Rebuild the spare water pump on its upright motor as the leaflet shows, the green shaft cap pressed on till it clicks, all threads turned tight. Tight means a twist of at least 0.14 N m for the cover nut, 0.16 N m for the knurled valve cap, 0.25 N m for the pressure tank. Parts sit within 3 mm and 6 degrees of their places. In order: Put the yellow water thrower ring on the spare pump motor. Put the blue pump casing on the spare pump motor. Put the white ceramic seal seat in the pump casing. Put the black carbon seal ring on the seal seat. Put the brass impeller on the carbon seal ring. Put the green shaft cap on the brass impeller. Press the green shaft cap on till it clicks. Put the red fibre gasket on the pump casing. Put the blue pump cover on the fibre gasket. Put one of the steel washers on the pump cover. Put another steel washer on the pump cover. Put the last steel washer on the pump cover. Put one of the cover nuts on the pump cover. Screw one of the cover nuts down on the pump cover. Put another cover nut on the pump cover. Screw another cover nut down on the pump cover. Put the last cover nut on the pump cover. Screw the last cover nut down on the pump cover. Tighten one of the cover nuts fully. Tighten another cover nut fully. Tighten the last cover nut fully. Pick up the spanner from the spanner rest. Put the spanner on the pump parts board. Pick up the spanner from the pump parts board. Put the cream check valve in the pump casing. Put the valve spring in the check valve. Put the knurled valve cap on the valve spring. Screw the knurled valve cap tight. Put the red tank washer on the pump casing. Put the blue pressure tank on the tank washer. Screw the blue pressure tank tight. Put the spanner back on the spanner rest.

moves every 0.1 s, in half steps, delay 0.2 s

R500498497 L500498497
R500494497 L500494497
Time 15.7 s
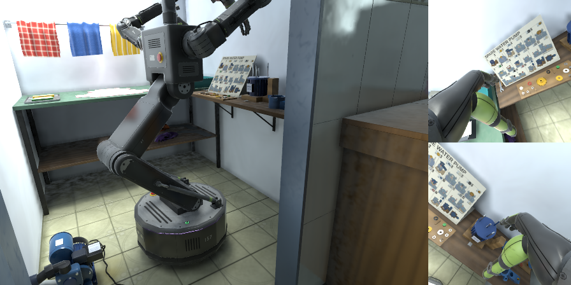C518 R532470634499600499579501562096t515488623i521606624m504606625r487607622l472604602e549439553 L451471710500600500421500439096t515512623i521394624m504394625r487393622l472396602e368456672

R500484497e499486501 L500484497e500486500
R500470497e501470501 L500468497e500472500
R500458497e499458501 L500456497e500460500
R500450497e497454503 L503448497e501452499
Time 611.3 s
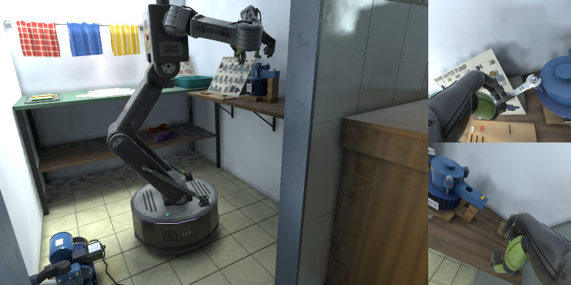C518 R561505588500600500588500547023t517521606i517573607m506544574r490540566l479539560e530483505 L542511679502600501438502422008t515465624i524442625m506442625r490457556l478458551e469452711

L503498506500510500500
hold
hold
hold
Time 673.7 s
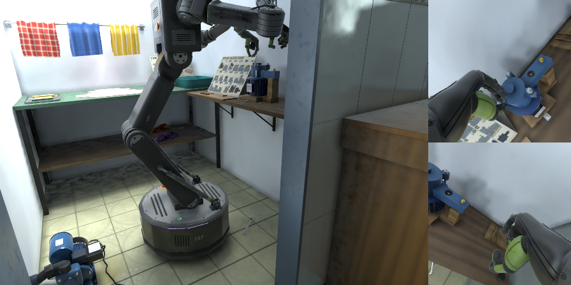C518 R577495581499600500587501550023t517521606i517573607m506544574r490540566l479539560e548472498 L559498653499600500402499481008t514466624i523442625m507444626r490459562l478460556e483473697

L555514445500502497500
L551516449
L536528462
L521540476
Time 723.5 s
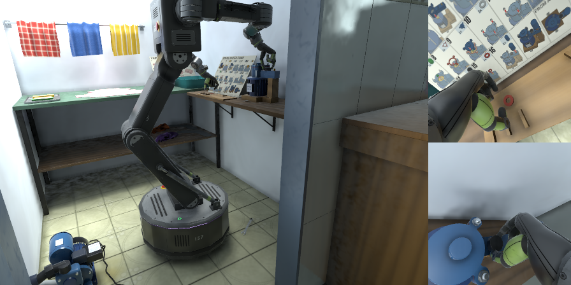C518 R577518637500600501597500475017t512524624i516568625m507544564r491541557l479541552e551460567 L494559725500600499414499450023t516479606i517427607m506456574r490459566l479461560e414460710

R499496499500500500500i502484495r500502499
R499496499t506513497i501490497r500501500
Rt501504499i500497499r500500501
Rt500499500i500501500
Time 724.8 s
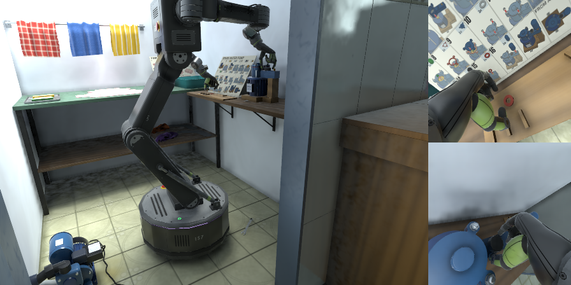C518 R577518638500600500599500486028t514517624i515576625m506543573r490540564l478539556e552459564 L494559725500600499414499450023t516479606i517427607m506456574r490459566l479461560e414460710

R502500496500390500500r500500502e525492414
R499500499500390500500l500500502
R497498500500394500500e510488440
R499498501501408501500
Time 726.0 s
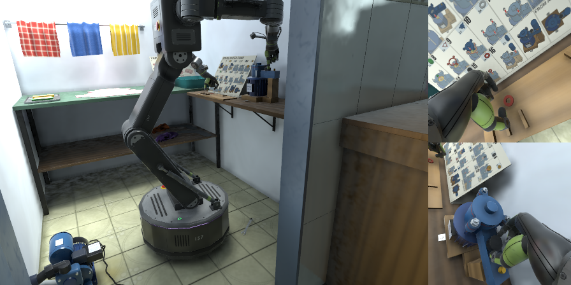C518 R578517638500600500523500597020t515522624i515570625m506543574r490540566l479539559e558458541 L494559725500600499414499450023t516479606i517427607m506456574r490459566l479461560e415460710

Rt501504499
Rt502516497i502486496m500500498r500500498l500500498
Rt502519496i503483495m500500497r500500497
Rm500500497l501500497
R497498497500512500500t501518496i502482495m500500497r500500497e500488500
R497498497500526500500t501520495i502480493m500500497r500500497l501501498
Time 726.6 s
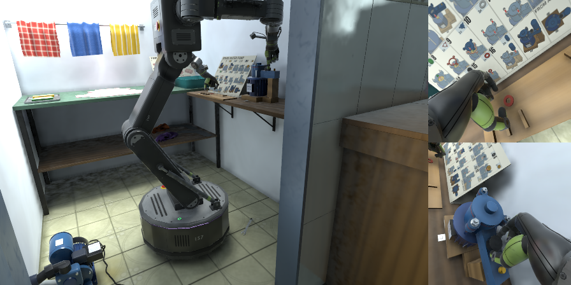C518 R578518638500600500523500597017t515523624i516566625m506543572r490540564l479539557e558458541 L494559725500600499414499450023t516479606i517427607m506456574r490459566l479461560e415460710

R497496497500532500500t502521495m500500497r500500497l500500498
R499496496500532500500t505523494i504478492m500500497r500500497l500500498
R499498496501520499500t507526493i504476491m500500497r500500497l500500498
R499496496501508499500t508529491i504473489m500500497l500501498
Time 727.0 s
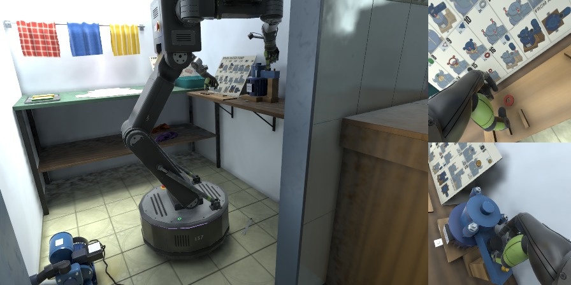C518 R577518638499600500542500591016t511523624i515566625m506543568r490540561l479540555e558455541 L494559725500600499414499450023t516479606i517427607m506456574r490459566l479461560e414460710

Rt509531490i504471488m500500497r500501497l500501498
Rm500500497l500501498
R500496497500502500500m500501498
R500498497500514500500
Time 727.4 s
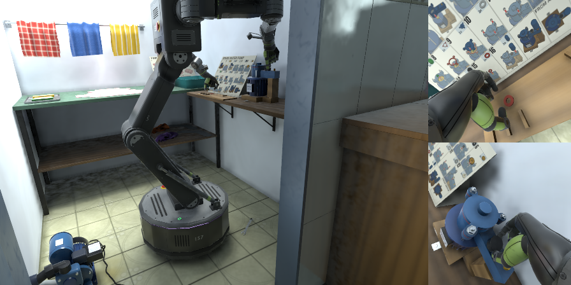C518 R577518638500600500545500589016t511524624i515566625m506544564r490540557l479541552e558455541 L494559725500600499414499450023t516479606i517427607m506456574r490459566l479461560e414460710

R499498496500528500500i505472488m500501499r499502499l500501499
R499496496500534500500
R499496496501534499500e498492513
R496496498501524499500t510530489i500471487
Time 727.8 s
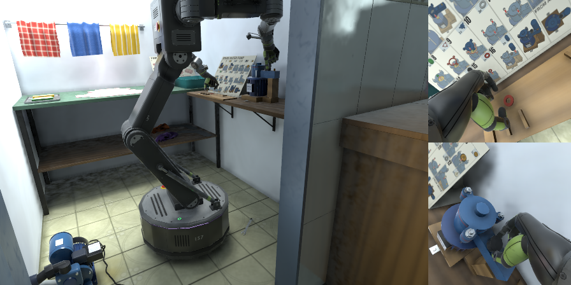C518 R578518638500600500562500579016t511525624i521566626m506545563r490542556l478542551e558454542 L494559725500600499414499450023t516479606i517427607m506456574r490459566l479461560e414460710

hold
Rt513530489i499471487r500501500
hold
Rt515531489i503472488
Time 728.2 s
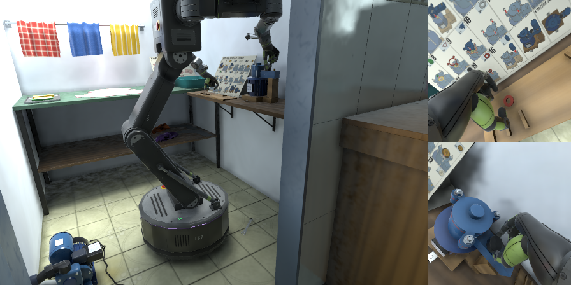C518 R577518638500600500567500574016t510524624i517566625m506545563r490542556l478542551e558454544 L494559725500600499414499450023t516479606i517427607m506456574r490459566l479461560e414460710

hold
R499496496
Rt514531489i505473490
hold
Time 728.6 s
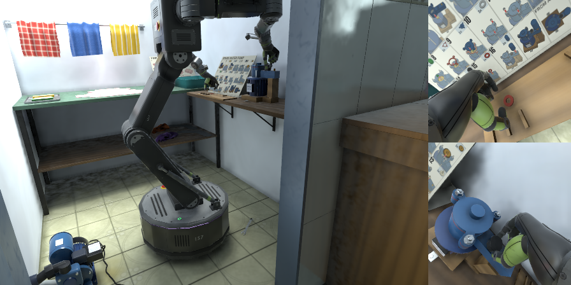C518 R577518638500600500567500575016t512524624i515566625m506545563r490543556l478542551e558454544 L494559725500600499414499450023t516479606i517427607m506456574r490459566l479461560e414460710

R497496497
Ri500470487
hold
R493496501500518500500
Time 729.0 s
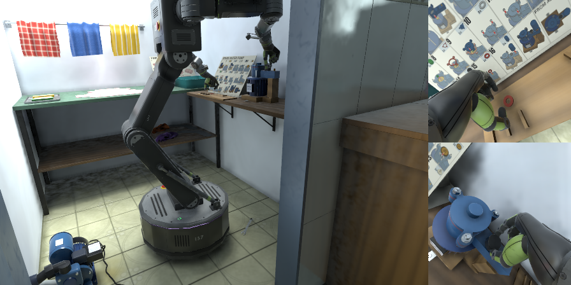C518 R578517637500600500567500574016t516524624i521566626m506545563r490543556l478542551e558453543 L494559725500600499414499450023t516479606i517427607m506456574r490459566l479461560e415460710

R493496498500558500500
R495496497501592501500t513531489i504471488e488500564
R493496498503604500500
R490494504501604499500t516530489i505475490
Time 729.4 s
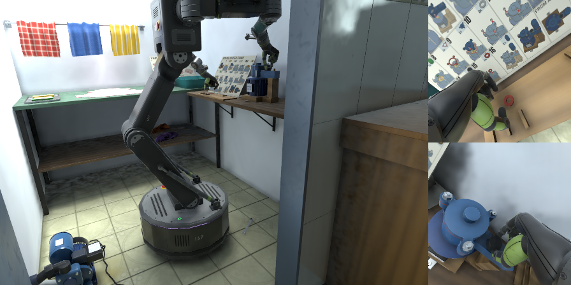C518 R578518637499600500589501545014t511525624i515564625m506545563r490543556l478542551e557454550 L494559725500600499414499450023t516479606i517427607m506456574r490459566l479461560e414460710

R490494509501604499500t507528490i505475489e463512603
R489494515501584499500e464508583
R492494515501546499500
hold
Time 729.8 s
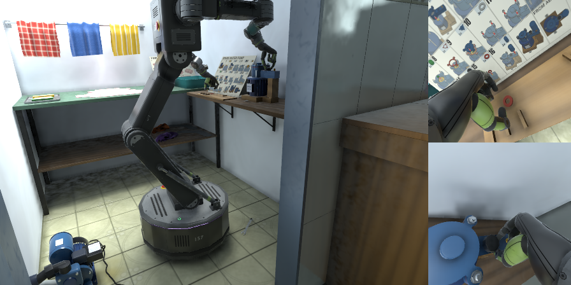C518 R577518635500600499597500476007t504531622i516560624m506545562r490543556l478542551e551456566 L494558725500600500414500450023t516479606i517427607m506456574r490459566l479461560e415460710

Rt514522492i504478490
hold
Rt513519494i502480491m500500501l500500501
Rt510504500i497491496m500499505r500499502
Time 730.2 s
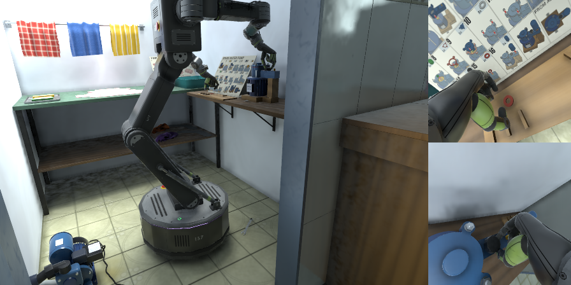C518 R577518635500600499595499470002t505536620i521560624m506545563r490543556l478542551e551456568 L494558725500600499414499450023t516479606i517427607m506456574r490459566l479461560e414460710

Rt507489503i496507500m500501507r500498507l501498504
Rt507483504i499516502m500499509r500498508l501497507
R492494512t509481504i499516502l500498504
Rt512484502r500499504
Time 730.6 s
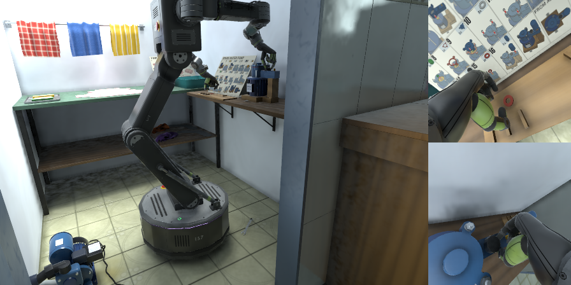C518 R577518636500600500596500471012t503529622i516567624m506544569r490541562l479540555e550456568 L494559725500600499414499450023t516479606i517427607m506456574r490459566l479461560e414460710

Rt508493501i500503500m500500502r500500502l500500502
Rt504499500i500499500r500500502
R502498493500480500500t501503500r500500501
R502498496500436500500m500500501l501500502
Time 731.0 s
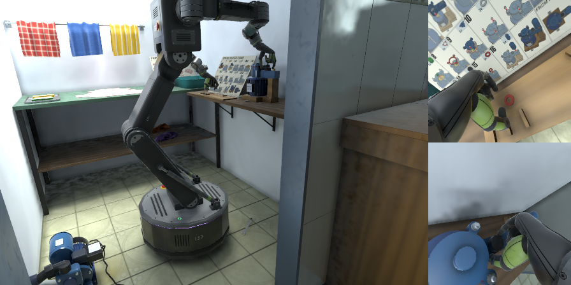C518 R576517638500600500596500471030t516515624i515577625m506543573r490541566l478539558e550456569 L494559726500600499414499450023t516479606i517427607m506456574r490459566l479461560e414460710

R503498497500402500500e533484420
R500498497500390500500
R499498499500392500500
R499498499499396501500e515496430
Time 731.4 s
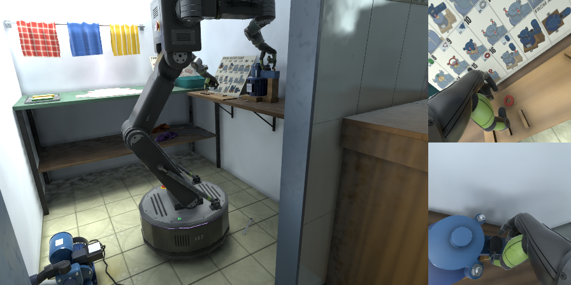C518 R577517638500600500595500530027t515518624i515576626m506543574r490540566l479539560e556454554 L494559725500600499414499450023t516479606i517427607m506456574r490459566l479461560e414460710

R500498500500402503500e510486451
R500496500501416501500
R500496500503428500500
R500500500501434501500t499503500i500496500
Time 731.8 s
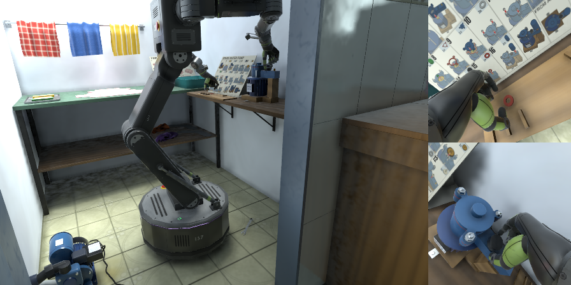C518 R577517638500600499553501585027t515518624i515576626m506543574r490540566l479539560e558452543 L494559725500600499414499450023t516479606i517427607m506456574r490459566l479461560e415460710

R501496499501454501500t499504500i500494500
R499496499t500504500
R497498497501496499500t500504500i500494500
Rt500504500i500494500
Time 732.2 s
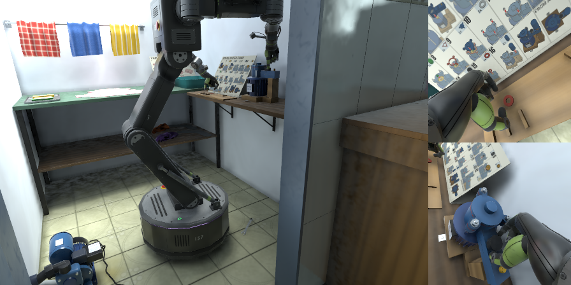C518 R577517638499600500523501597021t515521624i515571626m506543574r490540566l479539560e558455541 L494559725500600499414499450023t516479606i517427607m506456574r490459566l479461560e415460710

Ri500494500
Rt501507499i501490498m500500499r500500499l500500499
Rt502519495i503480493m500500497r500500497l500500497
R500498497500502500500t503530490i505470487
R499498496500518500500t503530490m500500497r500500497
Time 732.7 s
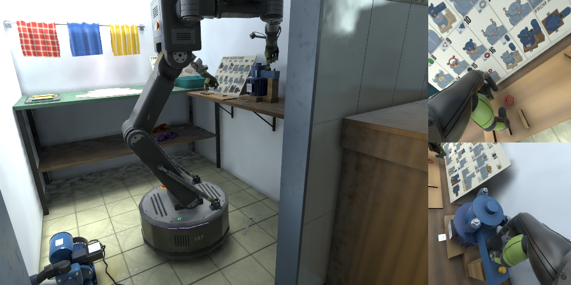C518 R577517638500600500523500597017t515524624i515567625m507543573r490540565l479539558e558455541 L494559725500600499414499450023t516479606i517427607m506456574r490459566l479461560e415460710

R496498496500540500500t502531489i503469487m500500497r500500497l501501497e501476507
R490498498500552500500m500500497
R492498497500554500500t504530490m500500497r500500497
R499496496501538499500t511530490m500500497r500500497l500500498
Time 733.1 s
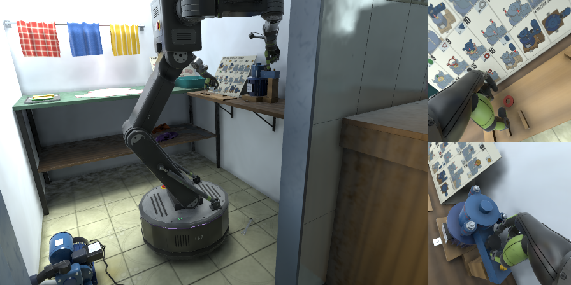C518 R577517638499600500546500589015t510525624i520567626m507543569r490540562l479540555e558452542 L494559725500600499414499450023t516479606i517427607m506456574r490459566l479461560e415460710

hold
R502496493500506500500t518530490m500500497r500501497l500500498
hold
Rt519530489m500500497r500501498l500501498
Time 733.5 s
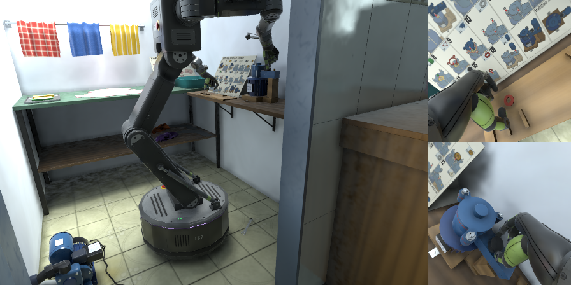C518 R577518638500600501560500580014t506526623i518566625m507543566r490540559l479540553e558451543 L494559725500600499414499450023t516479606i517427607m506456574r490459566l479461560e414460710

Rt514526492i501474490m500501498
Rt507511498i500489497m500501500l500501500
Rt500499500i500501500m500500502r500500501l500499501
Rt500497500i501503500l500499501
Rt500495500i500504500
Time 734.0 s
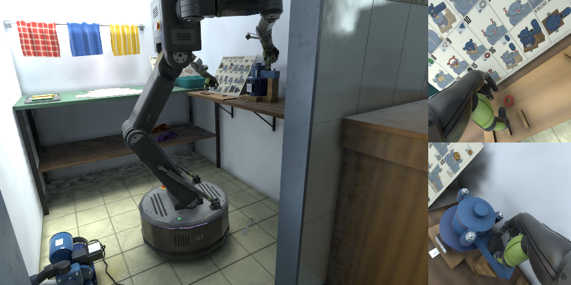C518 R577517638499600500560500580016t506525623i519567626m507544564r490541557l478541552e558451543 L494559725500600499414499450023t516479606i517427607m506456574r490459566l479461560e415460710

Rt504491501i499508500m500499504r500500502l500500502
Rt506494501i498508500m500500506r500499504
Rt506497501i497504500m500500506l501499505
Rt504500500m500500505l501500503
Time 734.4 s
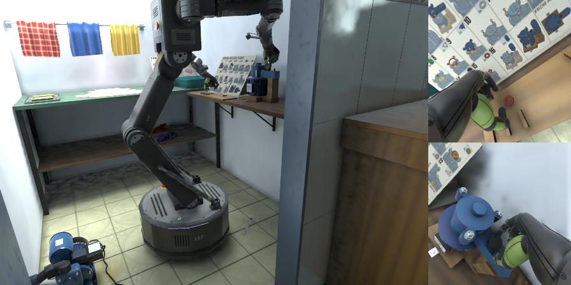C518 R577517638500600500561500580027t510518624i518576626m507543569r490541560l478540554e558451543 L494559725500600499414499450023t516479606i517427607m506456574r490459566l479461560e415460710

Rt503500500r500500502l500500503
Rt502500500r500500502l500500502
hold
Rm500501501r500500502
Rr500500502l500500501
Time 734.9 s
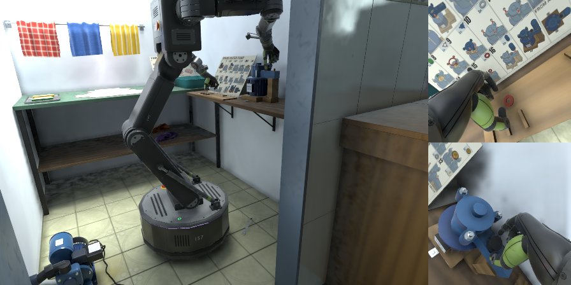C518 R577517638500600500561500580028t515517624i516576626m507543574r490540564l478539558e558451543 L494559725500600499414499450023t516479606i517427607m506456574r490459566l479461560e415460710

hold
R499498499
R499500499
Rr500500501
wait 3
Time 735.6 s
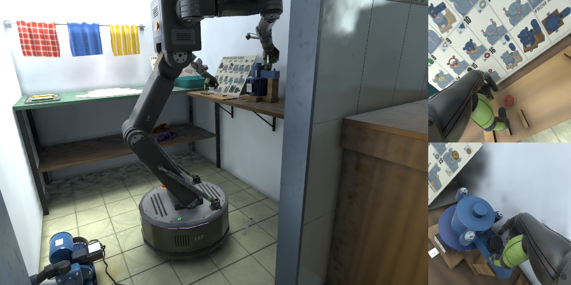C518 R577518638500600500561500580028t515517624i516576626m507544574r490540566l478539559e558451543 L494559725500600499414499450023t516479606i517427607m506456574r490459566l479461560e415460710

R499494499
R499478499
R500460497e499472501
R499444496
R497438494
R497458497
